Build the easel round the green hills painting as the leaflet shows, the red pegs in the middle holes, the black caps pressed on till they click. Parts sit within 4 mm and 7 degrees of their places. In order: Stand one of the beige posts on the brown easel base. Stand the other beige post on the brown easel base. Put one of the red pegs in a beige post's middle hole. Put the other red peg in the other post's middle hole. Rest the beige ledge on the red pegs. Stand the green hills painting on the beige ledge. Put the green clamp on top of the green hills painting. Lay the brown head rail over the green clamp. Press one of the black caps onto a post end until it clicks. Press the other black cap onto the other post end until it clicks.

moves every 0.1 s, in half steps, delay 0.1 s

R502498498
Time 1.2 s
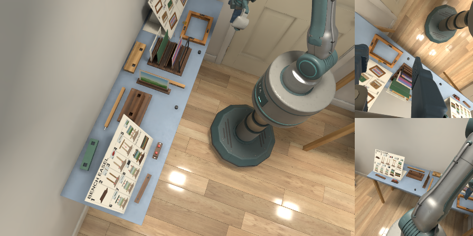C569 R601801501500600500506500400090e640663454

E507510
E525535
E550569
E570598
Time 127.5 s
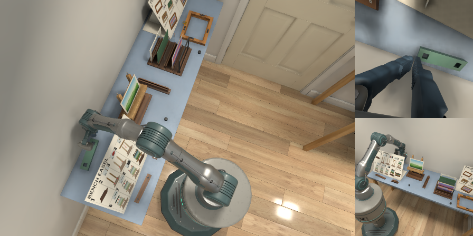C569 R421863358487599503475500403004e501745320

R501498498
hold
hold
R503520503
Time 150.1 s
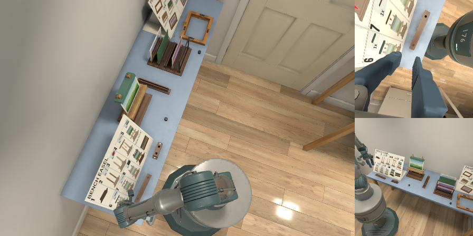C569 R480847267508598516596497471030e535712273

B493483500
B487469500
B482457500
B478447500
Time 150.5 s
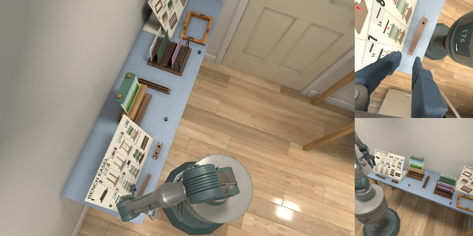C569 R483847275508598516596497471030e538712279

B475441500
B474438500
B474438500
B475441500
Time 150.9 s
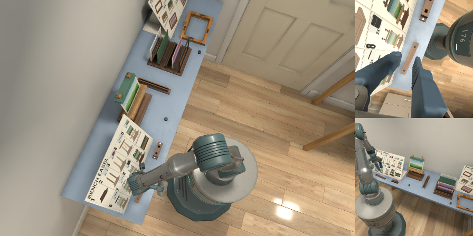C569 R492847299508598516596497471030e546712302

B478448499
B482457499
B487468500
B492481500
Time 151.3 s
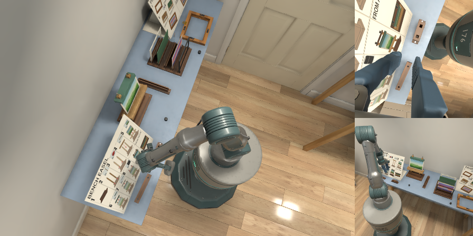C569 R499847321508598516596497471030e555712327

hold
hold
hold
hold
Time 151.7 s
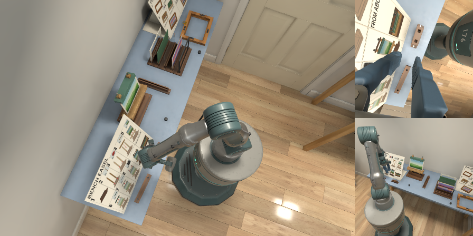C569 R500847322508598516596497471030e555712328

hold
R497506484496502501500
R492518465492506500500
R487530441488510502500
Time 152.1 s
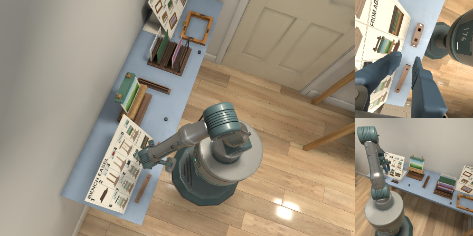C569 R499848321508599515595497470030e555712328

R484536430485510500500
R480536414484512501500
R477534406484512502500
R477534406485510501500
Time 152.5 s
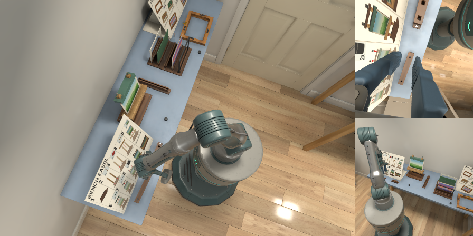C569 R495856305508600505593494463030e548716323

R480534413487508501500
R486538436489506500500
R493538459492504501500
R500526485
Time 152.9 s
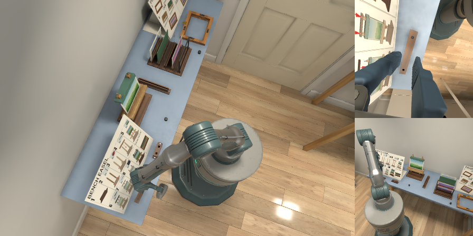C569 R492864290508600498591491459030e540723315

R500508496
hold
hold
hold
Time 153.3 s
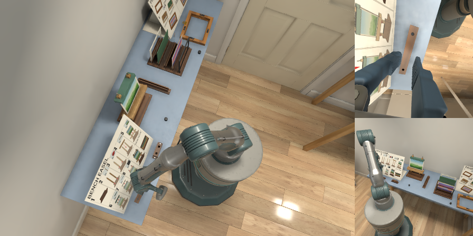C569 R491866289508600496591491458030e538724314

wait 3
R502496504
hold
hold
R503498501
hold
R500510500
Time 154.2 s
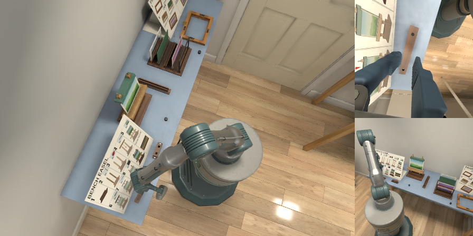C569 R492866289508600496590491458030e538724314

R498530501
R498546501
R500550500
R502544499
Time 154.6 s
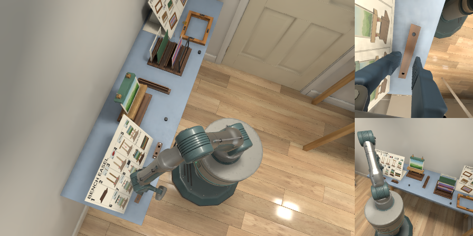C569 R491873289508600496590491458030e534728312

R504536500500498500500
R503524501
R503516501
R501508502
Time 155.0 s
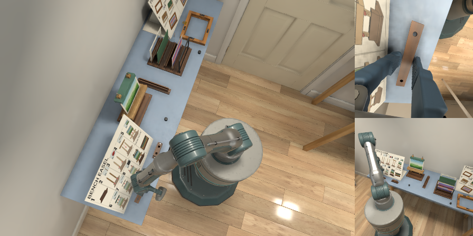C569 R491880288508600497591491459030e530732310

R503504501
hold
R503504503500500500495
hold
hold
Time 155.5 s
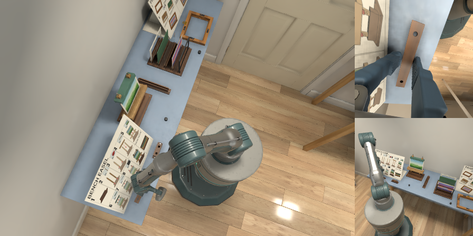C569 R491880288508600497591491459030e529733310

hold
R503506501500500500488
hold
hold
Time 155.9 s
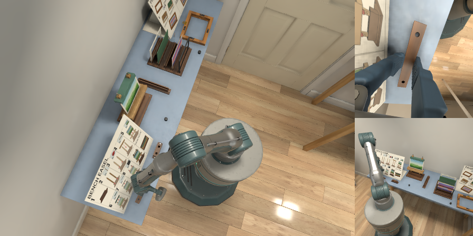C569 R491880288508600497591491459023e529733310

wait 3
R502486504
R501464506
R497442519
R495432537
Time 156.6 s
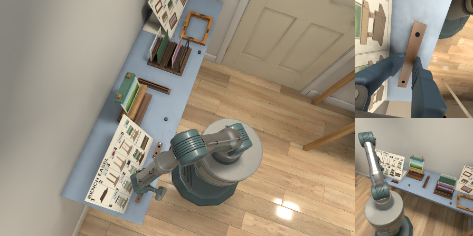C569 R491876289508600497591491459022e531731311

R490430561
R487428578
R489430588501498497500
R491432592
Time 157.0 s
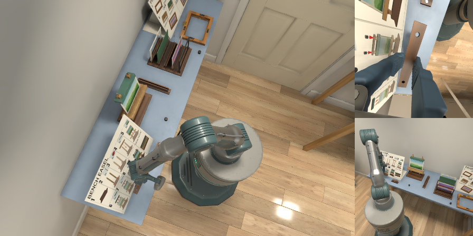C569 R489862301508600496591491459022e538723320

R494436595
R498436595502498499500
R500436596501498497500
R502436595503498497500
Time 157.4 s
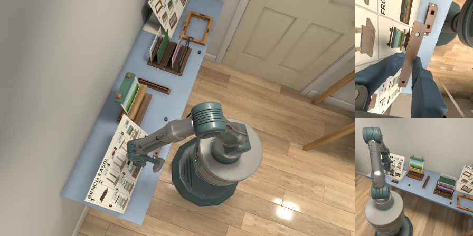C569 R487850320509600496591490461022e545717331

R501434593503498497500
R502432592503496497500
R501430591
R501430591502496495500
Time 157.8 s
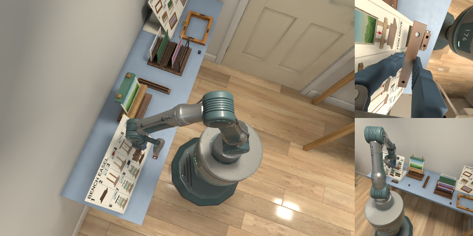C569 R487837338511599496592488462022e553712339

R497428590
R494428588501498493500
R491428587500498494500
R487432587500496494500
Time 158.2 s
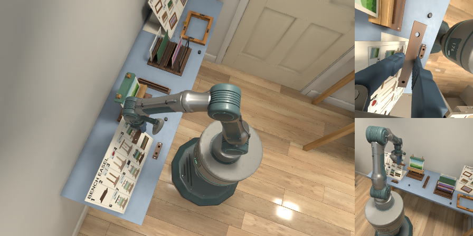C569 R486823356514599496592485464022e558711344

R483434588499496492500
R478436589501498491500
R474440591499498492500
R470446592499498492500
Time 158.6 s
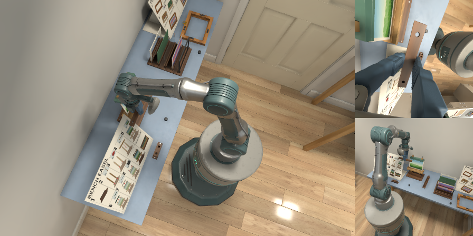C569 R482810374519598495592480466022e556712350

R468452594497498491500
R466460595497500491500
R464472596497500491500
R462484590497500492500
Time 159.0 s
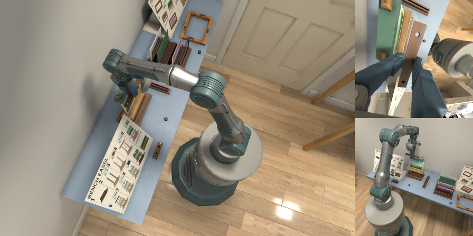C569 R476801393525596492591473467022e546718359

R463500570496500495500
R467512546
R480512522
hold
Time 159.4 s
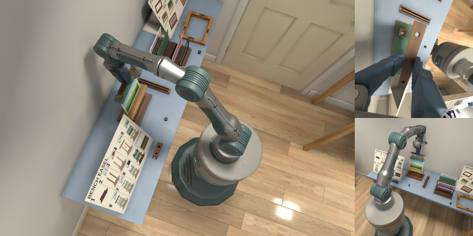C569 R468801406529595489590469468022e535728369

hold
hold
hold
R499498498
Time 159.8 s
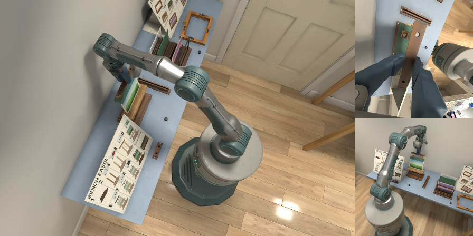C569 R468802406528595490590470468022e534729370

hold
R497498497499500498500
R495500498
R491502499
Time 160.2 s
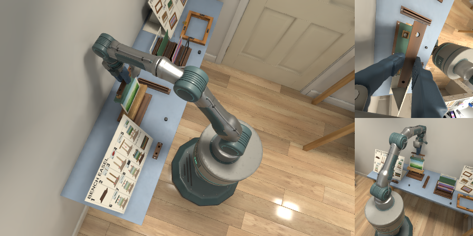C569 R467802406529595490590469468022e533730370

R491502499
R490502497
R490502497
R490502497499500498500
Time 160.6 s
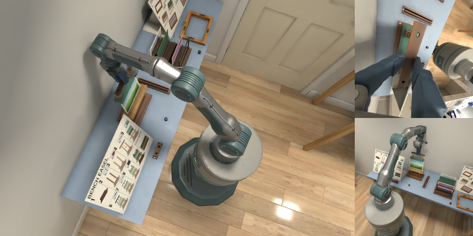C569 R465803407529595490589469468022e531732371

R493502498
R493504498
R495504498
R497506497
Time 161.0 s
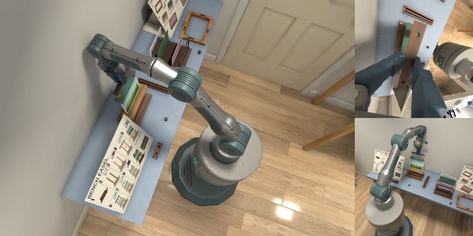C569 R463804407530595489589468468022e529735371

R499506496
R501508497
R503508497
R505510496
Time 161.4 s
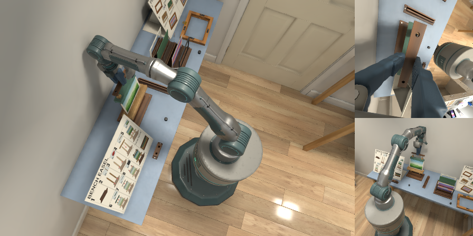C569 R462806406530595489589468468022e528736371

R505508496
R506508498
R506508498
R506510498
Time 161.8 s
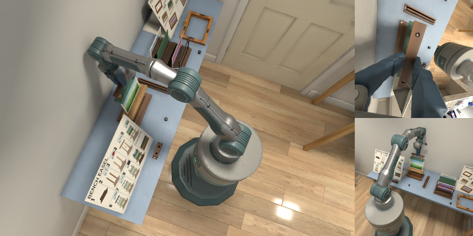C569 R463808406530595489589468468022e528735371

R505510496
R505508496
R505508496
hold
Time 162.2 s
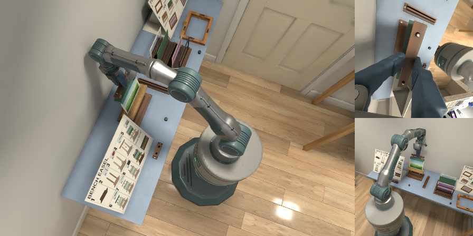C569 R463811406530595489589468468022e528735371

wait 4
R503500497
R502500495
hold
hold
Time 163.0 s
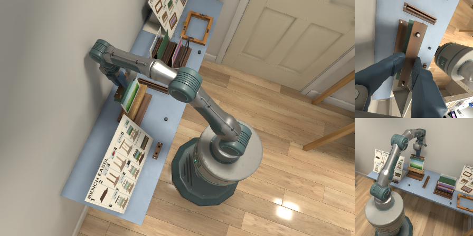C569 R463811406530595489589468468022e529735371

hold
R505498496
R507498495500500500514
R507496495
hold
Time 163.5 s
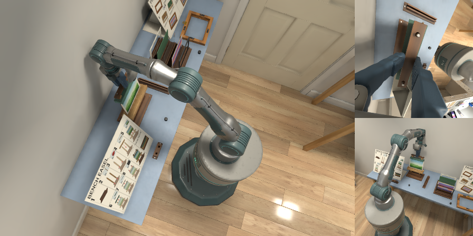C569 R464811405530595489589468468022e529734371

hold
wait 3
R506496498
R506494498
R501482497
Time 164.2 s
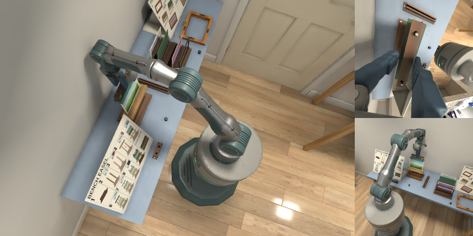C569 R464811405530595489589468468036e529734371

R497468499500500500497
R508456499501504502500
R528454496501508504500
R563468486502512506500
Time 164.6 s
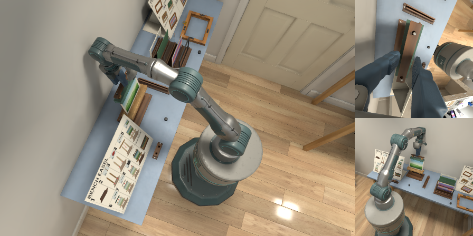C569 R464806405530595489589468467033e530733371

R587494475502516506500
R598520466504518505500
R596538464504516505500
R586554462503516505500
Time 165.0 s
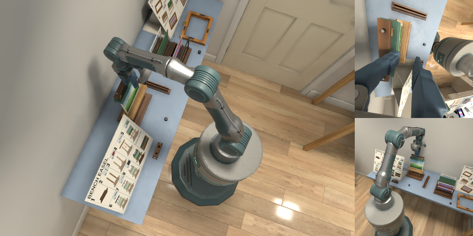C569 R479804402525596488586472458033e545721365

R578564464500516504500
R569574464502516503500
R561582466502516503500
R553588468503516505500
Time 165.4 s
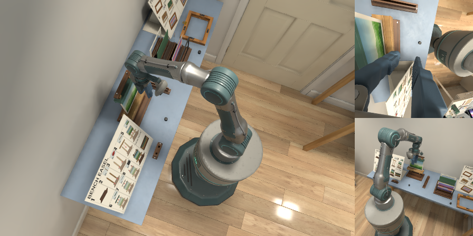C569 R495817394520597487582476448033e556714360

R547592473503518505500
R543596474503520505500
R543598477504522505500
R546596480504524505500
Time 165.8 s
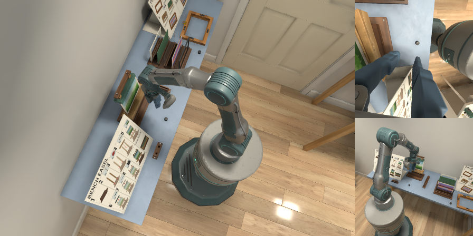C569 R504837389515598487575480437033e558713360

R549592483505528506500
R551590486507530507500
R549586488507530504500
R538572492506522502500
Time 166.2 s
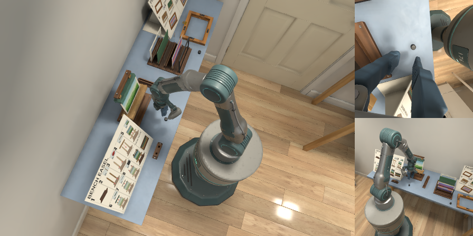C569 R514856386510599488563485424033e555715364

R525556494503514502500
R512530496
R507510497
hold
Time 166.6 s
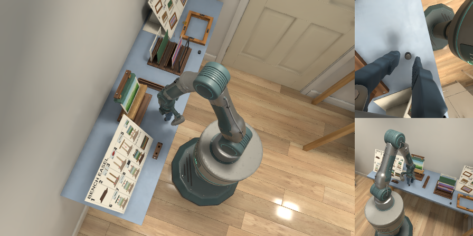C569 R519869384507599489554487417033e550719368

hold
hold
hold
R499518497
R497538493
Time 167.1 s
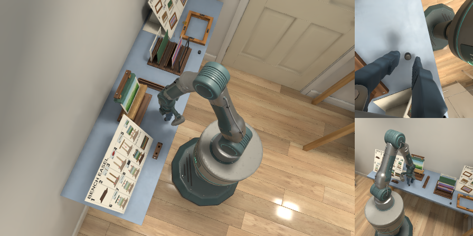C569 R519869384507599489554487417033e550719368

R497546493
R501536496502500501493
R503524499
R502516501502500501491
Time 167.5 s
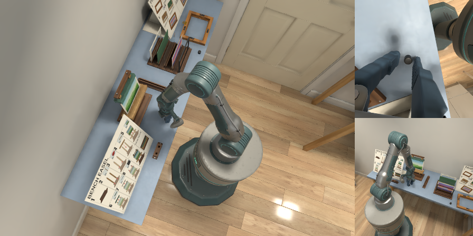C569 R519877384507599490554488417033e543724372

R499510502500500500500
R499506502
hold
hold
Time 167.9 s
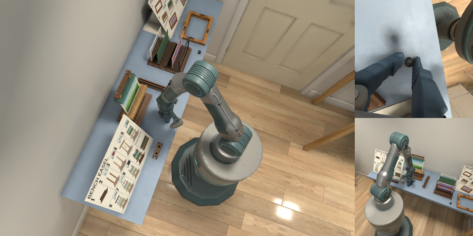C569 R518880384507599490554488417024e541726373

hold
R501498498500500500485
hold
hold
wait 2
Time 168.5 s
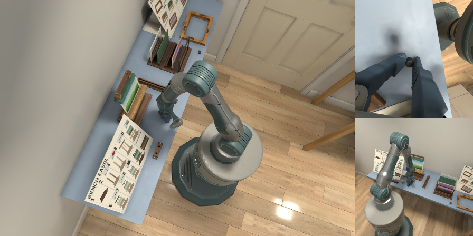C569 R518880384507599490554487417019e541726373

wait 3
R503480499
R500460500
R488440504500506500500
R473430511498512499500
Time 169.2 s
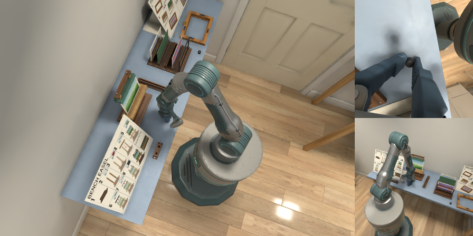C569 R518876385507599490554488417018e544724372

R453420525498522496500
R443414536497530493500
R445410543498534492500
R454406547497536492500
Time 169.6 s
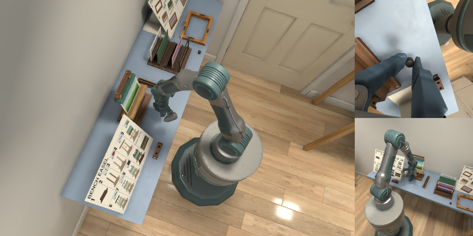C569 R508859390508599487539485409018e551718368

R459402548499536493500
R463400549499536491500
R463400548501534490500
R460402549500532490500
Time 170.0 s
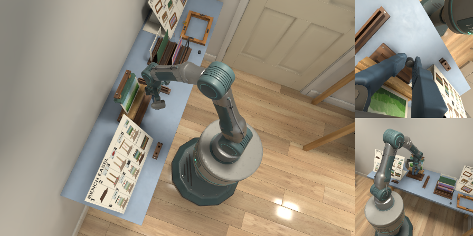C569 R501842399510598484518483403018e554717367

R455404548501530492500
R448408548501528492500
R441410544502526492500
R435416541502524492500
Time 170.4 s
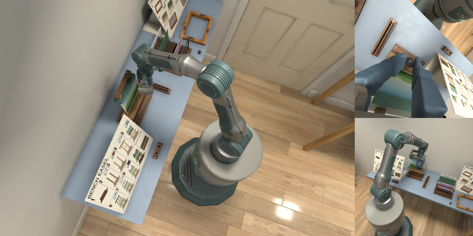C569 R490821410512598482493483402018e551719371

R428418537501524492500
R423422532501524492500
R417428525503524493500
R418440516503522493500
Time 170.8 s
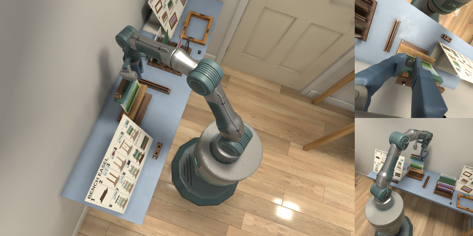C569 R475805418515597481476485404018e541727376

R432470506502518493500
R452500499501514496500
R476512497
hold
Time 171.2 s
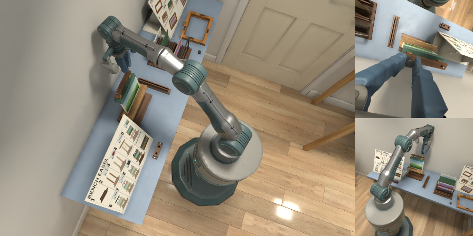C569 R463800419517597481465488407018e532736379

hold
R503498497
hold
R503500497
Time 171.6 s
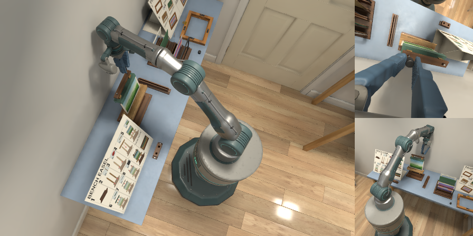C569 R462801419517597481464487407018e532737380

R503504497
R505508496
R505510496
R506508498
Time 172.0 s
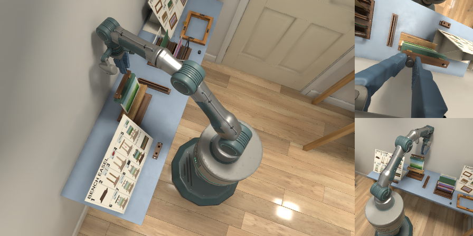C569 R462803419517597480464487407018e532736379

R506508498
R506508498
R505510496
R505508496
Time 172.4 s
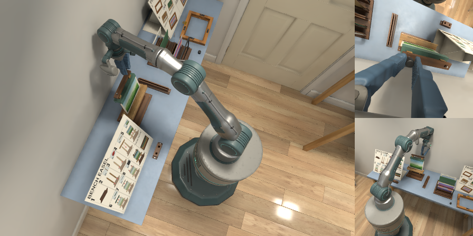C569 R463805419517597480464487407018e532736379

R505508496
R505506496
R505508496
R505508496
